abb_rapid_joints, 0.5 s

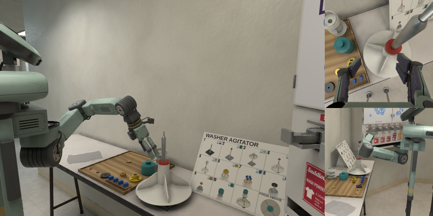R joints -48 104 67 132 89 90 -73, 628 -146 953, 43 -10 -90, -24 -97 0, 85. Torso joints 598. Base. Camera 7 -867 1305, 69 71 -16, 72 -70 0
MoveAbsJ [-47.8,103.9,67.2,132.0,89.4,89.6,-73.0], vmax, fine, tool0;
g_MoveTo 85.3;
Set_torso [597.8];
Set_base [0.0,0.0,0.0];

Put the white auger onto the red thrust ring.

MoveAbsJ [-58.3,94.3,70.8,125.2,96.5,81.7,-44.8], vmax, fine, tool0;
g_MoveTo 99.7;
